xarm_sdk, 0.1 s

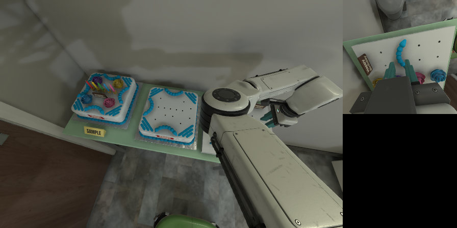R 786 -185 56, -1 0 -100, -100 0 1, 28. Base. Head 10 64. Camera 503 206 579, 43 8 -90, 17 -99 0
arm.set_servo_cartesian([786.0, -184.6, 56.0, 179.7, 0.1, -90.1])
arm.set_gripper_position(257)
base.move(0.0, 0.0, 0.0)
head.move(9.9, 64.0)

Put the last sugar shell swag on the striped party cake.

arm.set_servo_cartesian([786.1, -189.6, 47.6, 179.9, -0.1, -90.2])
